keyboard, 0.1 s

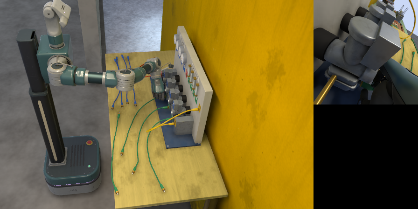R 93 1259 1412, 17 98 2, 12 0 -99, 7, tips 18 31 106, 18 63 108, 6 43 74, -10 40 65, -22 40 58. Base. Camera 1295, 3 68 73, 100 -5 0

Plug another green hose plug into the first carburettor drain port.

> r1
